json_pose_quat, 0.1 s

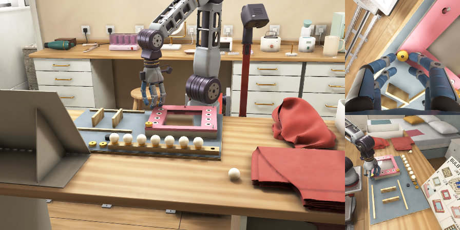R 559 -186 870, -1 0 -100, 75 66 -1, 28, tips 18 -22 146, 18 22 147, -18 22 146, -18 -22 146. Base. Camera 1786 86 1314, -92 -15 -37, -15 99 -2
{"arm": {"position": [0.559, -0.186, 0.870], "rotation": [0.004, -0.411, -0.912, 0.002], "gripper": 0.028, "thumb": [0.018, -0.022, 0.146], "index": [0.018, 0.022, 0.147], "middle": [-0.018, 0.022, 0.146], "ring": [-0.018, -0.022, 0.146]}, "base": [0.000, 0.000, 0.000]}

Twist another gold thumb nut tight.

{"arm": {"position": [0.564, -0.177, 0.870], "rotation": [0.002, -0.165, -0.986, 0.000], "thumb": [0.018, -0.022, 0.147], "middle": [-0.018, 0.021, 0.146], "ring": [-0.018, -0.021, 0.146]}}
